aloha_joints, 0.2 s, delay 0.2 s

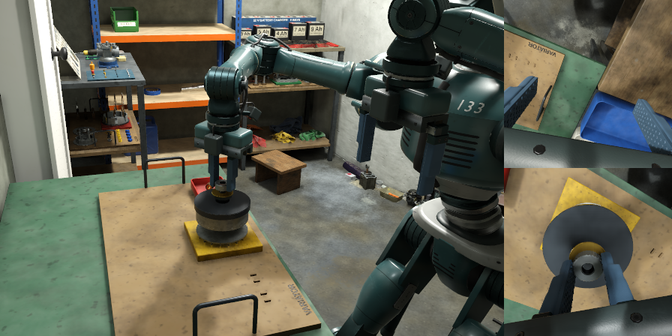R joints 105 45 -100 97 -80 89 -159, 482 -211 153, 0 0 -100, -50 86 0, 31. L joints 125 40 -93 100 -60 105 -117, 402 166 325, 1 0 -100, 0 100 0, 110. Torso joints 379. Base. Camera 884 618 599, -45 -79 -41, -88 48 4
[2.183, 0.701, -1.615, 1.744, -1.048, 1.828, -2.039, 1.00, 1.826, 0.778, -1.739, 1.685, -1.391, 1.561, -2.780, 0.28, 0.379, 0.000, 0.000, 0.000]

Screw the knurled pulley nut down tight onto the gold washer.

[2.183, 0.701, -1.615, 1.743, -1.048, 1.828, -2.040, 1.00, 1.822, 0.778, -1.746, 1.692, -1.402, 1.550, -2.673, 0.00, 0.379, 0.000, 0.000, 0.000]
